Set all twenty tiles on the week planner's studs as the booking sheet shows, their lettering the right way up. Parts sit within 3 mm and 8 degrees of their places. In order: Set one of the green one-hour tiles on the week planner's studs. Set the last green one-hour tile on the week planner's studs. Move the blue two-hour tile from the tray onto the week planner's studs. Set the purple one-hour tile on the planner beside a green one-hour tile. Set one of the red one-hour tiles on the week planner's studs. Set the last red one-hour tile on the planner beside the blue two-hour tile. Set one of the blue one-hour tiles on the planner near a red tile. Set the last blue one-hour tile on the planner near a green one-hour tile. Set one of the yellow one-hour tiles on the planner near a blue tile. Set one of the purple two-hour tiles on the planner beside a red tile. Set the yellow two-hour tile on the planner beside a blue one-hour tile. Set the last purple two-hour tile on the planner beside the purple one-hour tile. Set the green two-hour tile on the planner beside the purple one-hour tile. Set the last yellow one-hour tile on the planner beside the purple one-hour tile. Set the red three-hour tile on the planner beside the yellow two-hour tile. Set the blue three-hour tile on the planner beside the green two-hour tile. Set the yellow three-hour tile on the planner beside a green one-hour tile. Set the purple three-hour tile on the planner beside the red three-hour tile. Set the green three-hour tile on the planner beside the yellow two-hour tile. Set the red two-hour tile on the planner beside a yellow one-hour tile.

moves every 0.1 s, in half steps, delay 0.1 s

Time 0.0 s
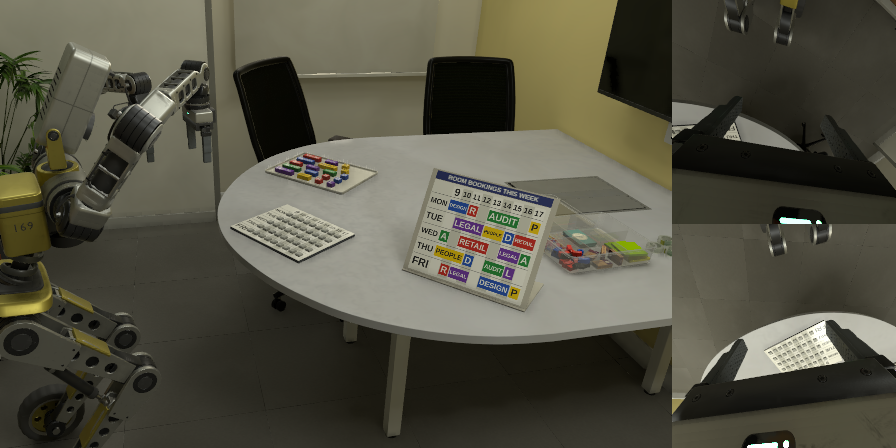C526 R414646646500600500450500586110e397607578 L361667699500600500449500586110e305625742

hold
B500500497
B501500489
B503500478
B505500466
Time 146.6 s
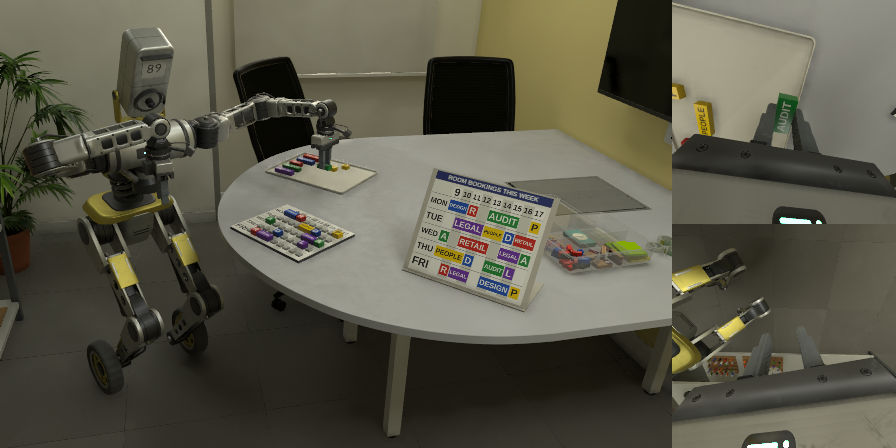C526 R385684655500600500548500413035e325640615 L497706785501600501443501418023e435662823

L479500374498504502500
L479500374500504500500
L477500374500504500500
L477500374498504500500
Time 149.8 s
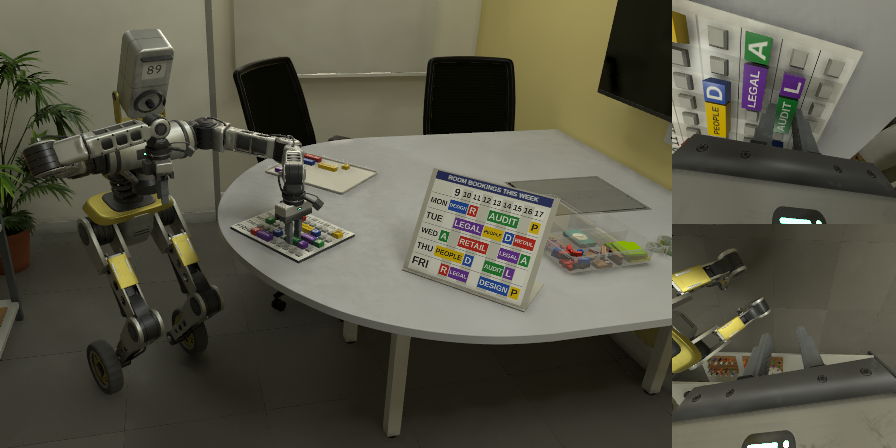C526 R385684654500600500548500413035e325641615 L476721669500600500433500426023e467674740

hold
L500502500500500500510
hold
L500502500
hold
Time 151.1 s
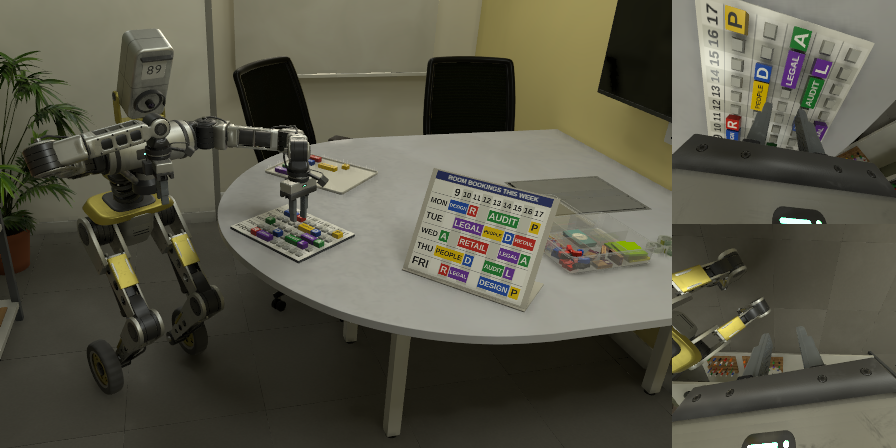C526 R385684654500600500548500413035e325641615 L480707684500600500434500425033e469669750

L531500622502498500500
L531500622502496500500
L531500622
L529500624500496500500
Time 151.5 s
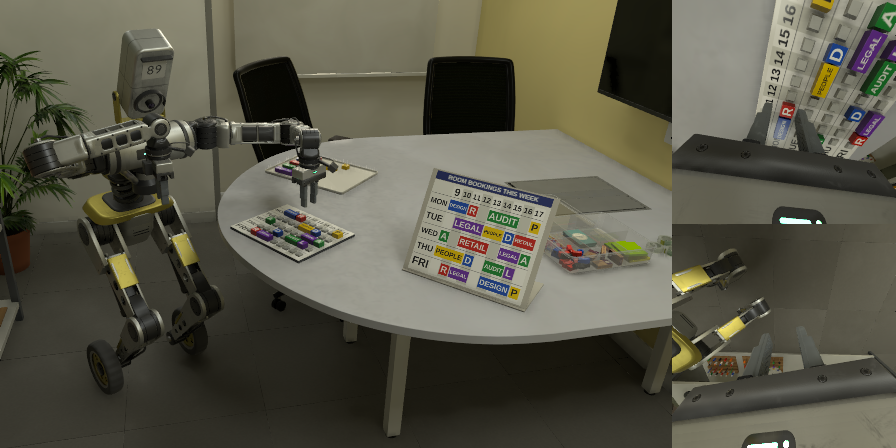C526 R385684654500600500548500413035e325641615 L487707710500600500436500423033e468669775

L529500622
L531500622500496500500
L531500622
L531500622502496500500
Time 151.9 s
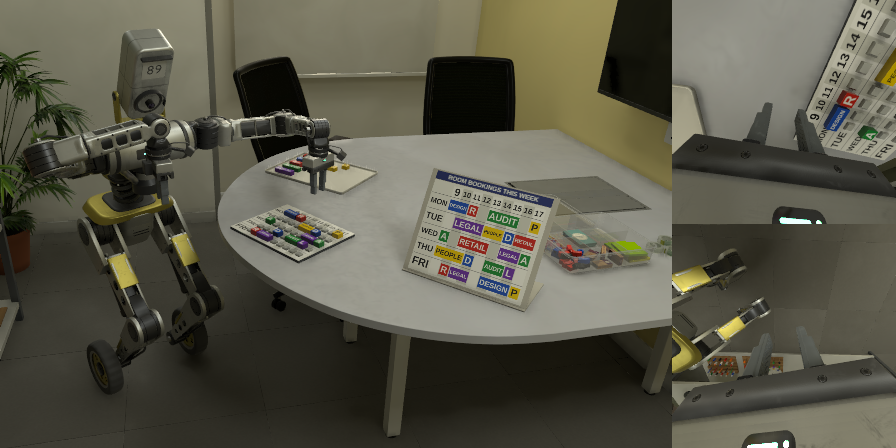C526 R385684654500600500548500413035e325641615 L493707737500600499438500421033e460669796

L531500622
L531500622502496500500
L531500622
L531500622500496500500
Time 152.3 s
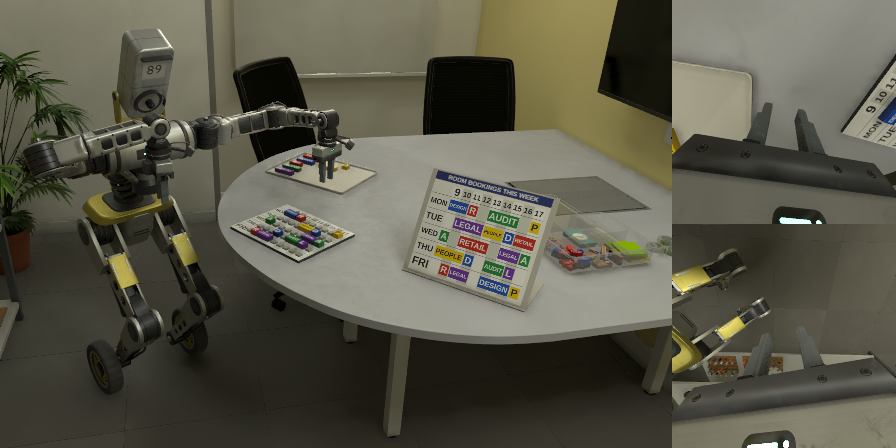C526 R385684655500600500548500413035e325641615 L500707764500600500440500420033e450666811

L529500624
L529500622500498500500
L531500622500496500500e482498516
L531500622502496500500e490504508
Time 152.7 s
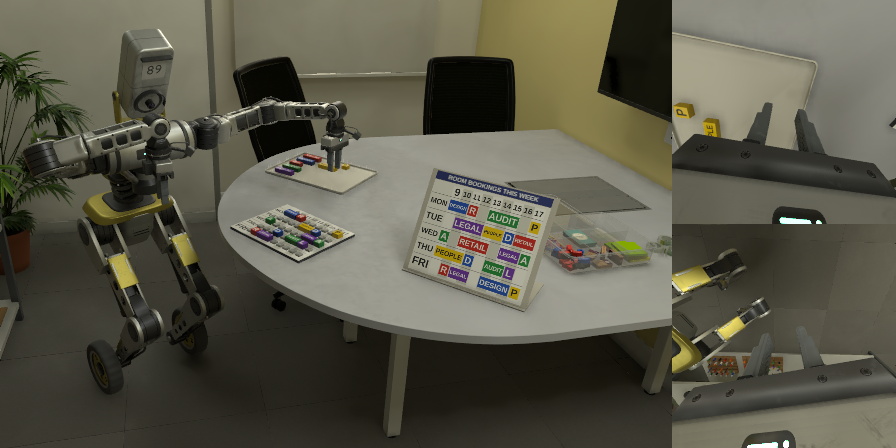C526 R385684655500600500548500413035e325641615 L507707790500600499442499419033e442664818

L531502622
L531502622502498500500
L532506616500496498500
L530516608502496498500
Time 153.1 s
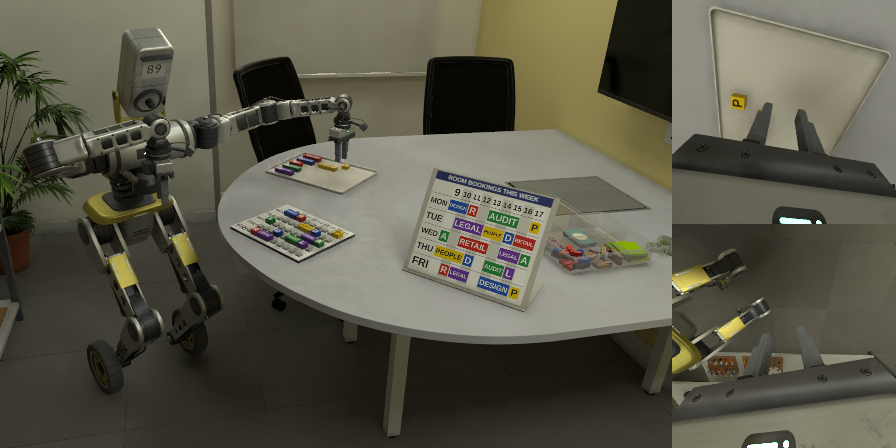C526 R385684654500600500548500413035e325641615 L513707817500600499444499417033e442664818

L524528586
L516536552502500500500
L510534526
L506524508
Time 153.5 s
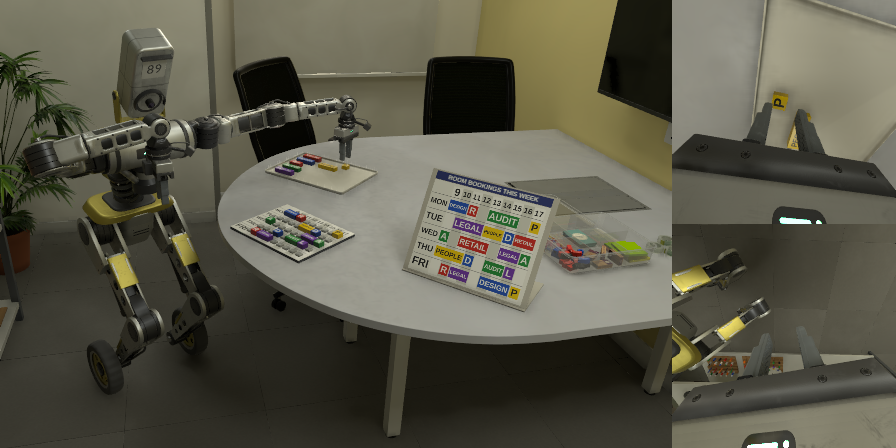C526 R385684654500600500548500413035e325641615 L517714833500600500445500416033e449666812

L502512502
hold
hold
hold
L502514500
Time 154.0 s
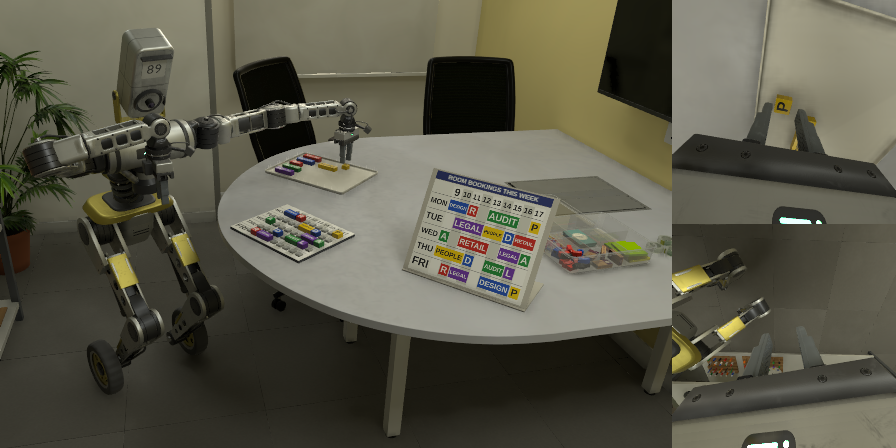C526 R385684654500600500548500413035e325641615 L518716833500600500445500417033e449666812

L502526502
L502532500
L502528500
L500516500
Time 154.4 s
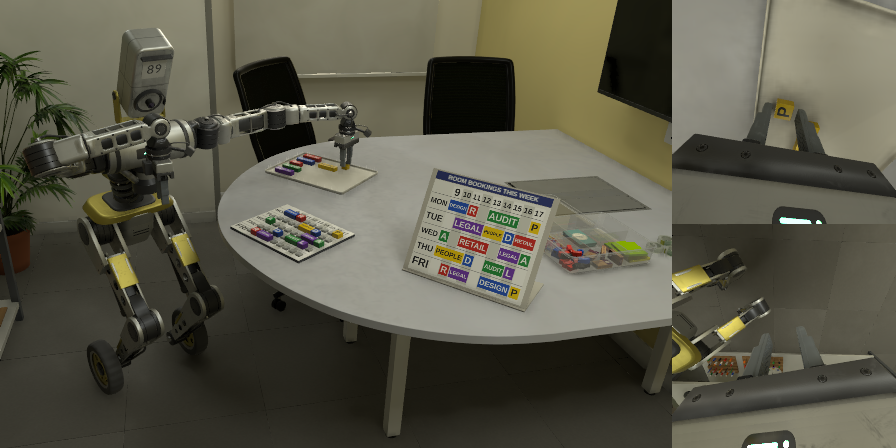C526 R385684655500600500549500413035e325641615 L518720834500600500445500416033e449666811

L500506500
L500500500500498500500
hold
hold
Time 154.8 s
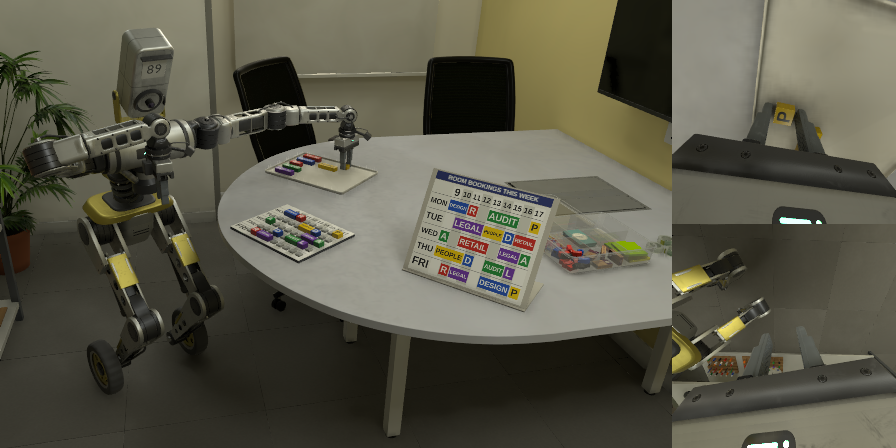C526 R385684654500600500548500413035e325641615 L518722834500600500445500416033e449666811

L500500500500500500467
hold
hold
hold
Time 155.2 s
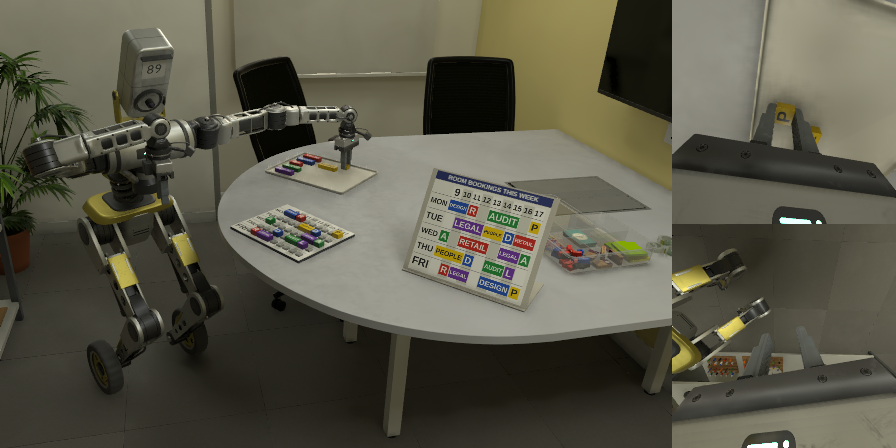C526 R385684654500600500548500413035e325641615 L518722834500600500446500416023e449666811

L500498500
L500486500
L500468496
L496440480500502500500
L492420462
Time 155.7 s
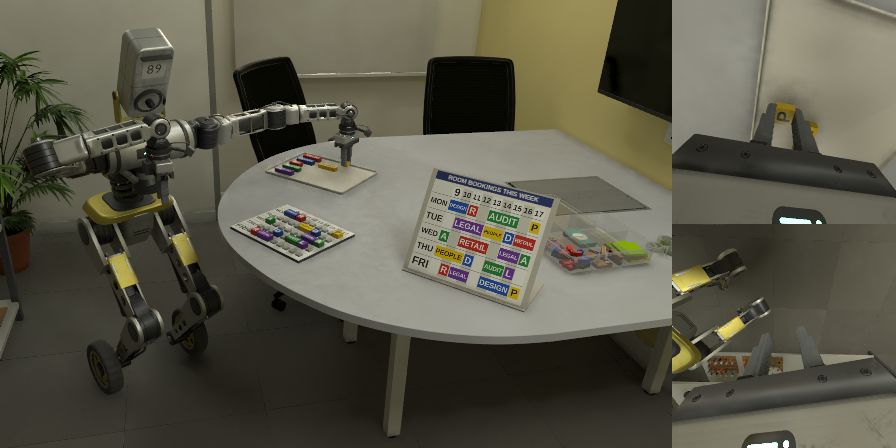C526 R385684655500600500548500413035e325641615 L518715832500600500445500416023e448665812

L486432432
L480462402500502500500e476500526
L477486382
L475496372498502502500
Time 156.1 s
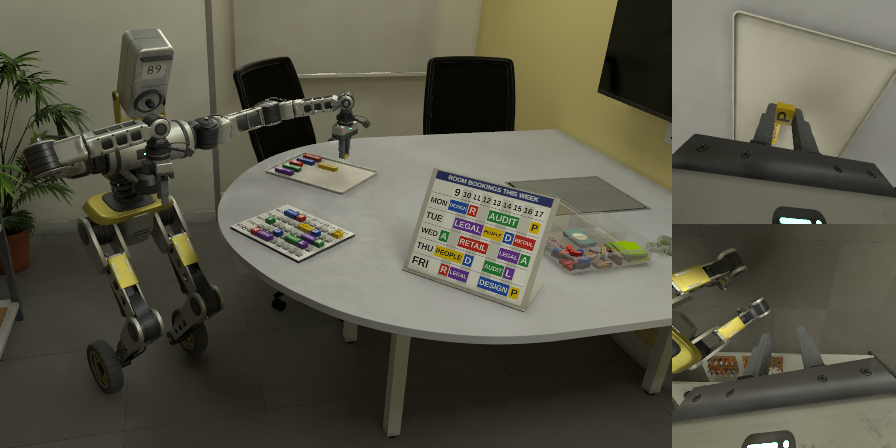C526 R385685654500600500548500413035e325641616 L514705813501600501444501417023e443665817

L473502366498504502500
L473504364
L473502364498504502500
L473502364
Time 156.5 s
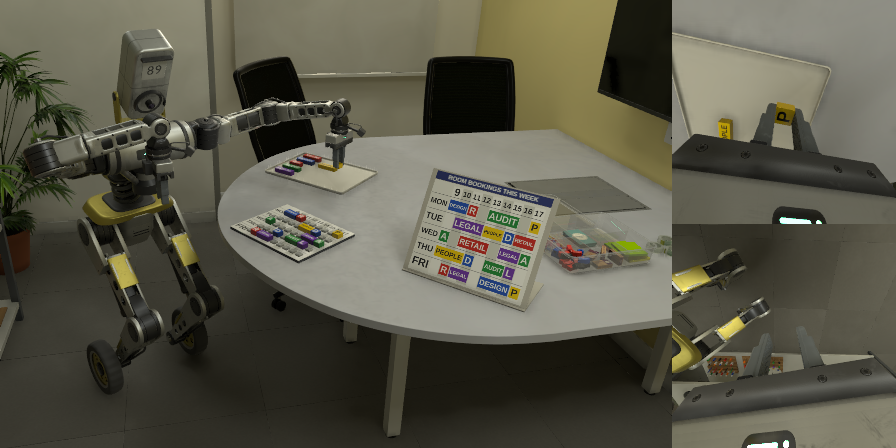C526 R385684655500600500548500413035e325641616 L509705784500600501442501419023e445665815

L473502364498504500500
L475502366
L475500366500504502500e548510444
L475500366e552508434
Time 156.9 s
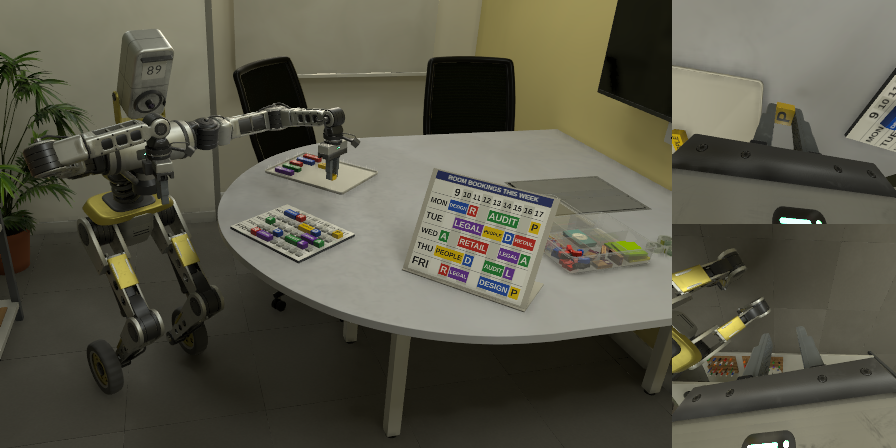C526 R385684655500600500549500413035e325641616 L504706759500600500440500420023e451667809

Re500496500 L475500366500502500500e548506426
L475502368498504500500e546508420
L475500368498504500500e542506410
L475500368
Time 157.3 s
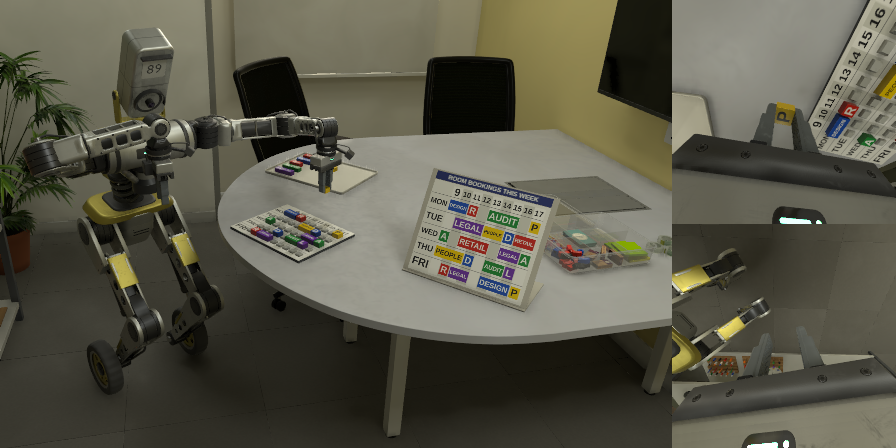C526 R385685654500600500548500413035e325640615 L498706730500600500438500421023e462668793

L475500368500502500500
L475500368500504500500
L475500368498504498500
L475500366498504498500
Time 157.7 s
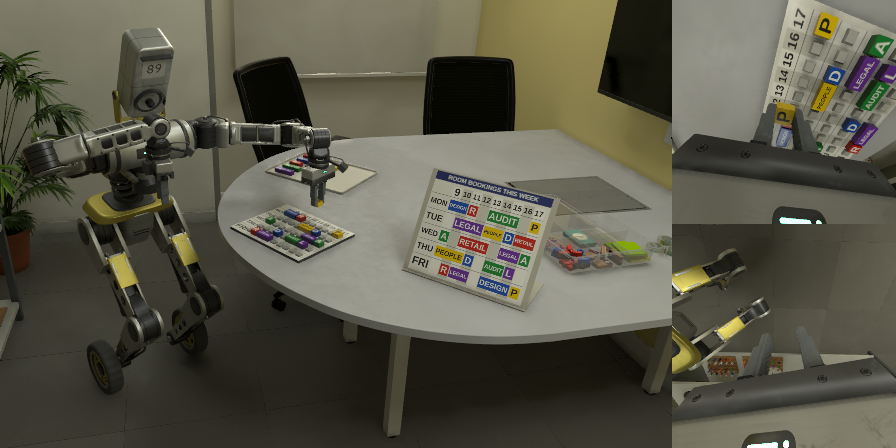C526 R385684654500600500548500413035e325640615 L492705701499600501437500423023e469669770

L475500366
L475500366500504500500
L475500368
L475502370498504500500
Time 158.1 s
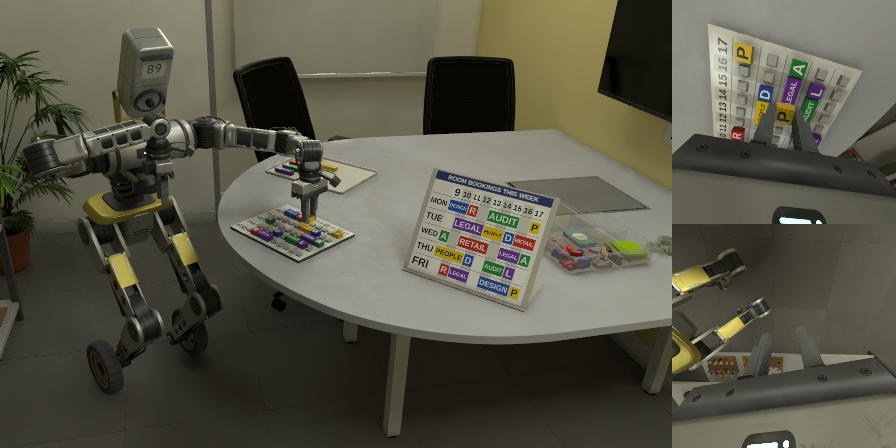C526 R385684655500600500548500413035e325640615 L487706672499600501435500424023e467668743

L478510390
L484520414498502498500
L492532450
L498538480
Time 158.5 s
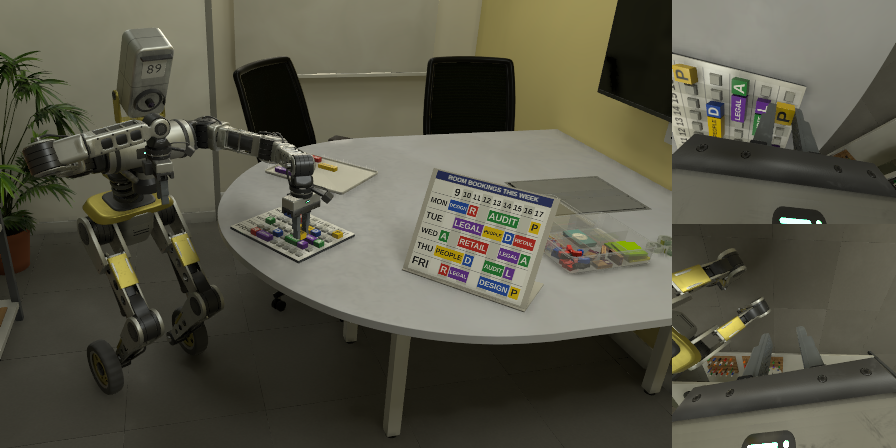C526 R384684654500600500548500413035e325640615 L482709650500600500434500425023e455666716

L504532496
L502518500
L500508500
hold
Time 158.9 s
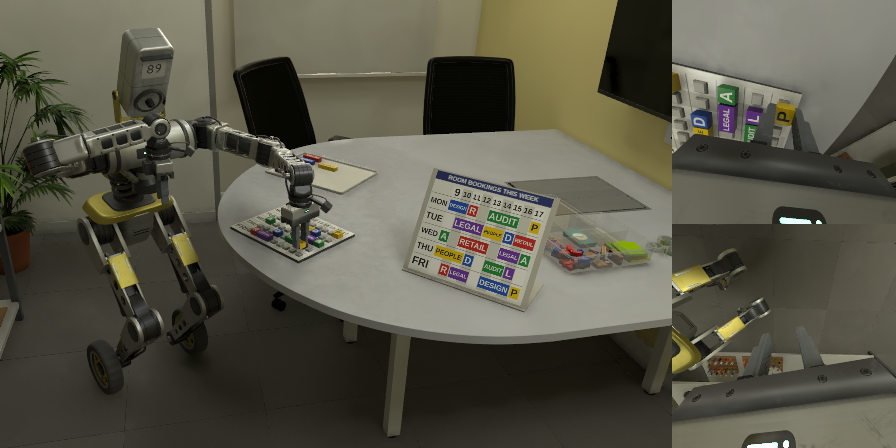C526 R385684654500600500548500413035e325640615 L482714649500600500434500425023e455668716

hold
hold
L498510504
L496522506502502500500
L496528504
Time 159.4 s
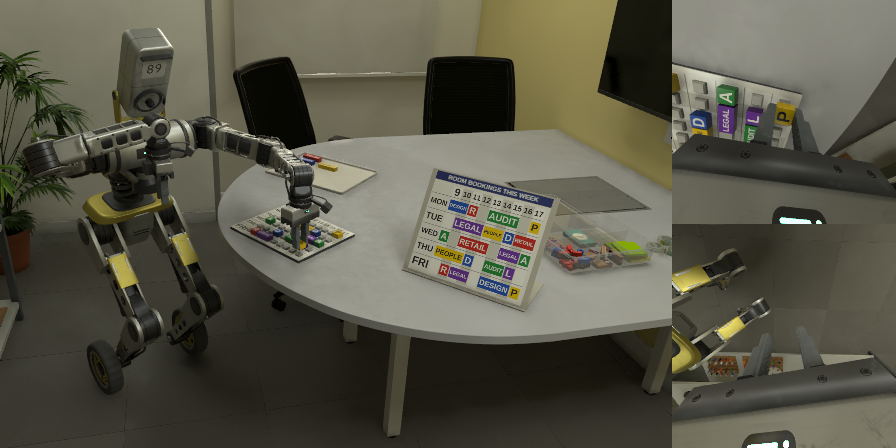C526 R385684654500600500548500413035e325640615 L482716650500600500433500425023e455669717

L498524500
L500520500
L500516500
hold
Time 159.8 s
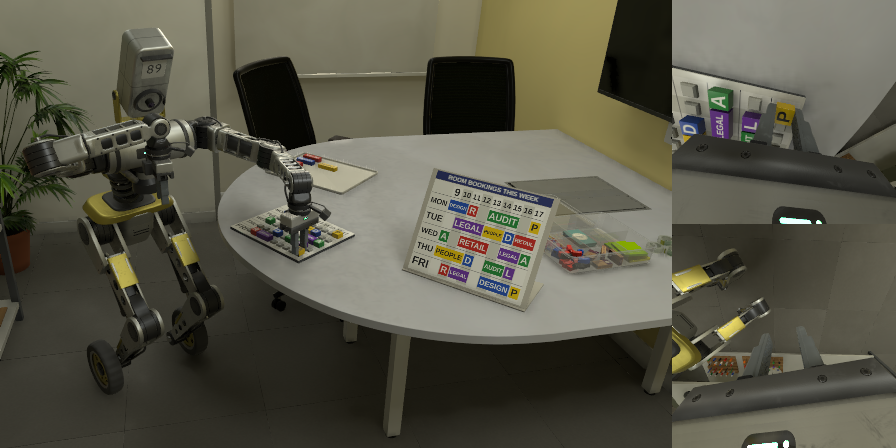C526 R384684654500600500548500413035e325640615 L482721650500600500433500426023e456672717

hold
L500502502500500500510
hold
hold
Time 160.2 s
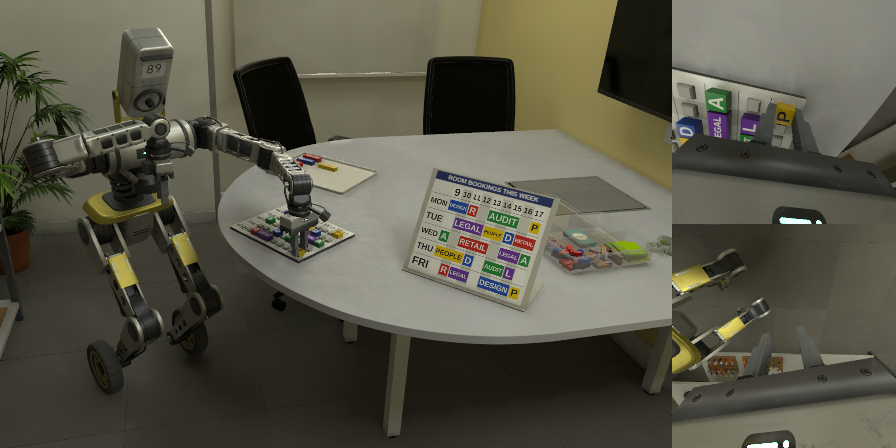C526 R385684654500600500548500413035e325640615 L482721650500600500433500426033e456672717

hold
L500498500
L500484500
L500468502500498500500
L502444518500490500500
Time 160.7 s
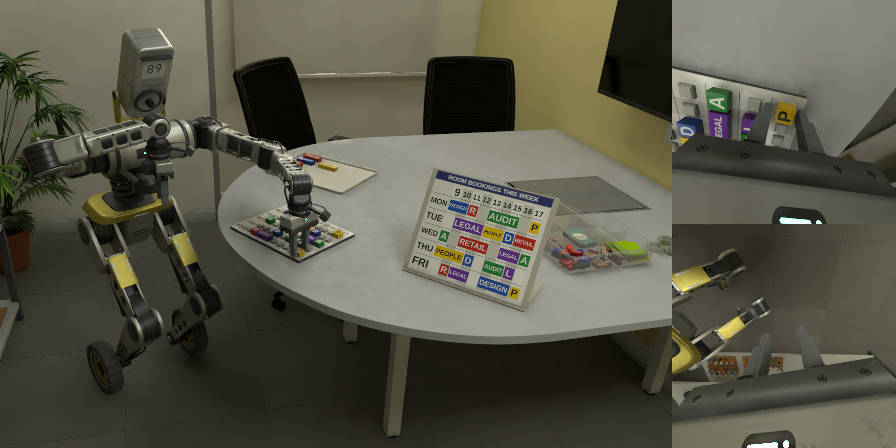C526 R385684654500600500548500413035e325640615 L482720650500600500433500426033e456671717

L502430540500480500500
L502446572500466500500
L500474600500454500500
L501494620500446502500
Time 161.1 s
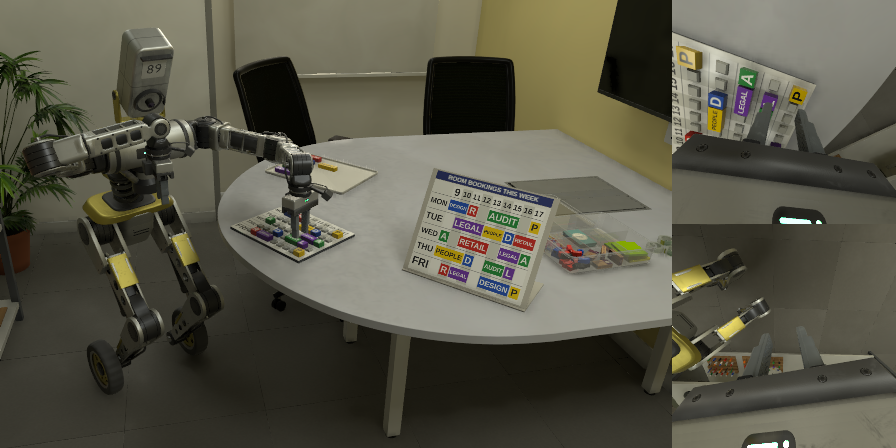C526 R384684654500600500548500413035e325640615 L482707662501600500448500414033e464668733

L501498630500442502500e535508632
L501500634502440502500e521496638
L499502634502438502500e509492634
L499502634500438502500e493498630
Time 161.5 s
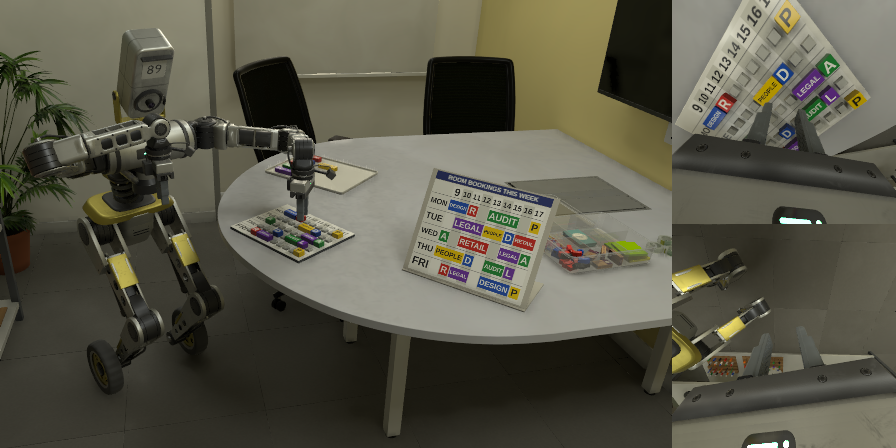C526 R385684654500600500548500413035e325640615 L482707686500600500483500401033e469669755

L501502634500438502500
L501500634502438500500
L501502634502438502500
L501502634500438502500
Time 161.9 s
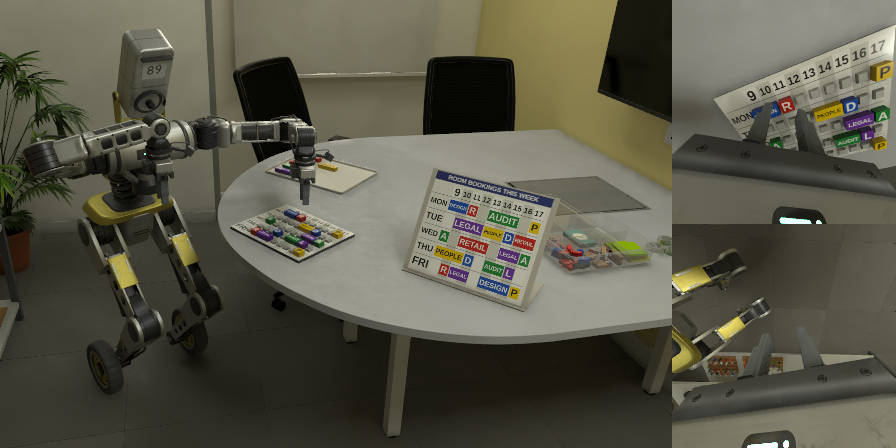C526 R385684655500600500549500413035e325641616 L482707718501600500534500406033e464668789

L501500634500438502500
L501500634502438500500
L501500632502438500500
L501500632500440500500
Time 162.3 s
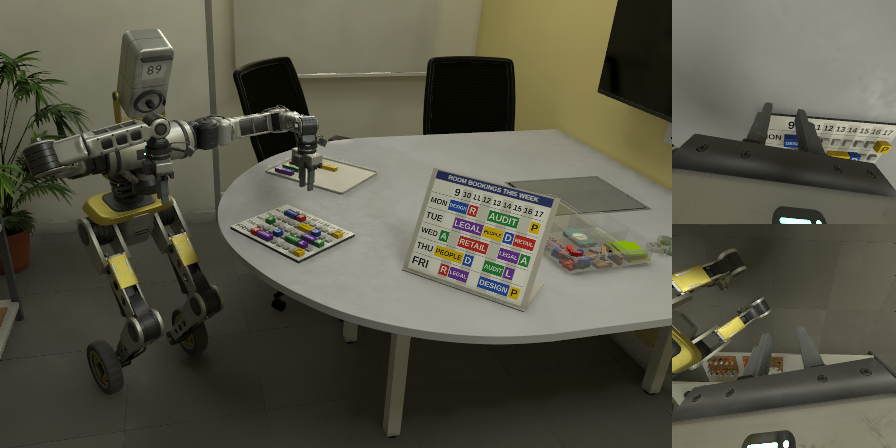C526 R385684654500600500548500413035e325641616 L483707743500600500569500428033e453667807

L501500632500440502500
L501500632502440502500
L503500632502438500500
L501500632502438500500
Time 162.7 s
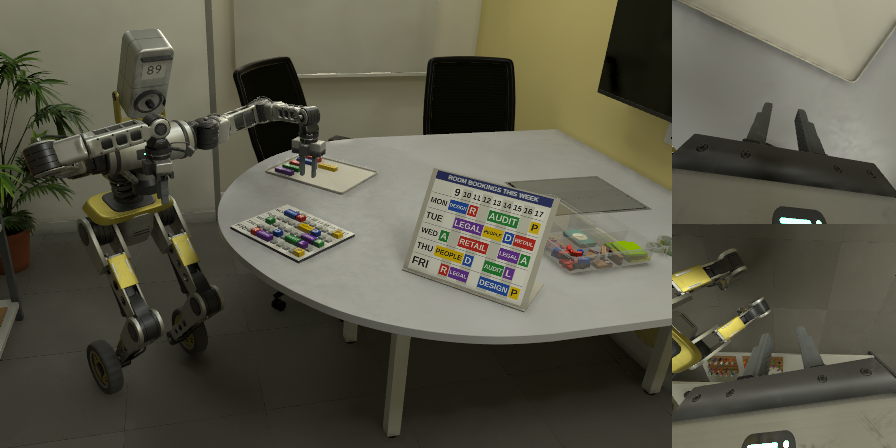C526 R385684654500600500548500413035e325641616 L483707775500600500596500471033e430663826

L501500634500440500500
L501500632500440500500e438494524
L501500632502440500500e452496516
L501500632502440500500e460500512
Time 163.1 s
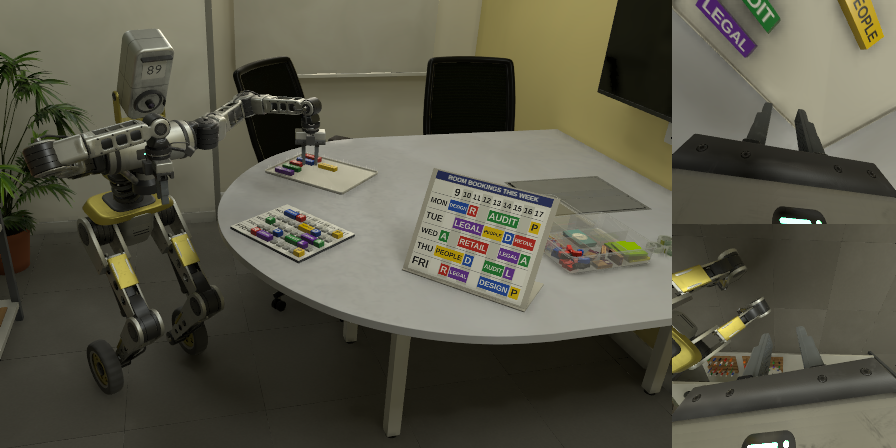C526 R385684655500600500549500413035e325640615 L483707804500600499599500517033e416661831

L501500632502440500500
L501500632500440500500
L503502632502440500500
L501510626502442500500
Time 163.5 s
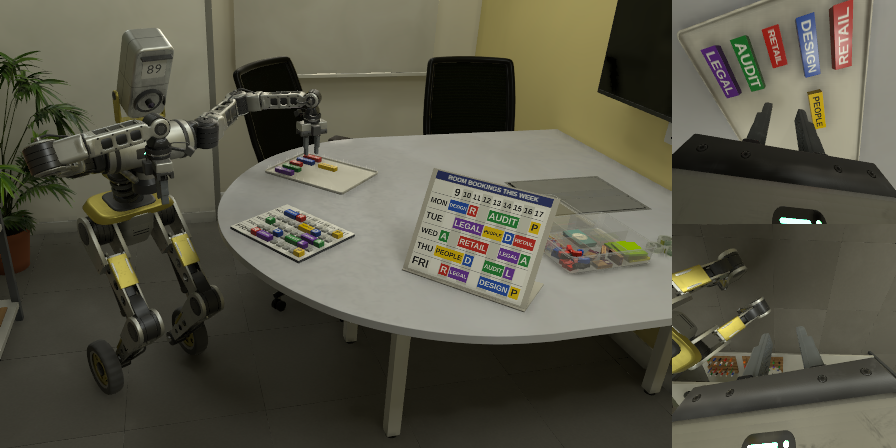C526 R385684655500600500548500413035e325640615 L484707829500600499584501554033e412660832

L502520614502446500500e520510496
L504530582502462498500e516514496
L504538546502478498500e512512498
L502530520e506510500
